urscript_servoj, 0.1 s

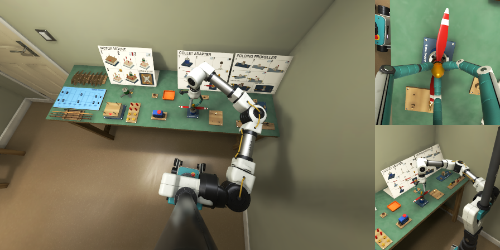R joints 98 15 -81 76 -90 100 -103, 566 47 128, 0 0 -100, 96 -27 0, 20, tips 0 -16 199, 14 9 199, -15 9 200. Torso joints 303. Base. Camera 98 6 942, 35 7 -93, 17 -98 0
servoj([1.7032, 0.2697, -1.4181, 1.3292, -1.5638, 1.7468, -1.8023])
rq_move(225)
set_thumb([0.000, -0.016, 0.199])
set_index([0.014, 0.009, 0.199])
set_middle([-0.015, 0.009, 0.200])
set_torso([0.303])
set_base([0.000, 0.000, 0.0000])

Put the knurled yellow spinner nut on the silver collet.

servoj([1.6930, 0.2718, -1.4229, 1.3341, -1.5708, 1.7371, -1.8008])
rq_move(247)
set_thumb([0.000, -0.002, 0.194])
set_index([-0.004, -0.002, 0.192])
set_middle([0.003, -0.003, 0.192])
